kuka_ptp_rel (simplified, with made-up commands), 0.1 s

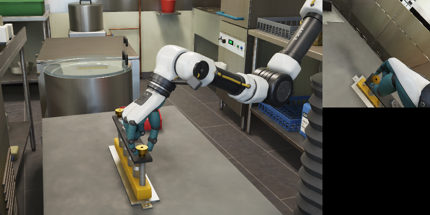R joints 39 1 76 0 -78 2, 635 -243 137, -1 1 -100, 100 -4 -1, 12, tips 14 28 124, 15 66 125, 6 45 63, -10 43 56, -22 42 51. Torso joints 386. Base. Camera 1088 447 538, -56 -76 -34, -81 59 0

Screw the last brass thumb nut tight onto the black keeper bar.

PTP_REL {A1 0.93, A2 -1.88, A3 -3.16, A4 -8.04, A5 -0.86, A6 11.71}
GRIP(0.0)
